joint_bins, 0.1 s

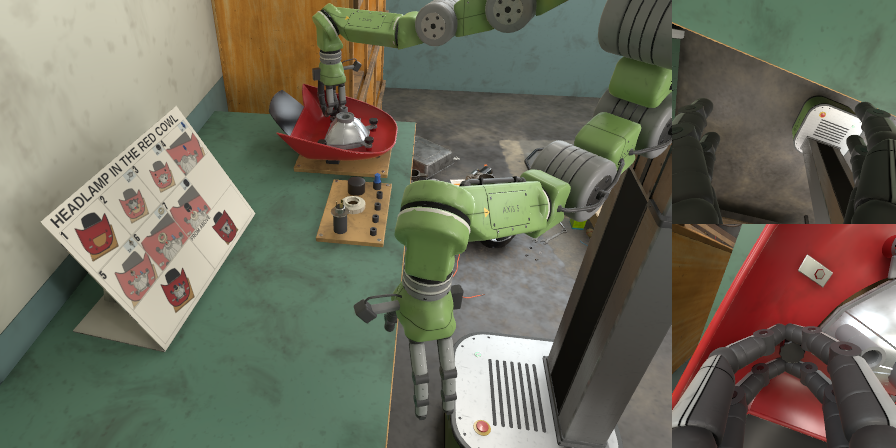R joints 21 53 5 30 146 107 3, 646 -408 58, 0 0 -100, -54 84 0, 0, tips 19 -4 146, 18 6 147, -18 5 146, -18 -5 145. L joints 48 -17 79 49 56 -143 119, 362 506 126, 0 0 -100, 36 -93 0, 126, tips 18 74 147, 18 -74 147, -18 -74 147, -18 74 147. Torso joints 789. Base. Camera 386 979 730, 14 -78 -61, -99 -17 -2

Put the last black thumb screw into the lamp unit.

128 126 127 133 127 131 171 0 128 128 128 128 128 128 128 128 128 128 128 128 128 128 128 128 128 128 128 255 128 128 128 128 128 128 128 128 128 128 128 128 128 128 128 128
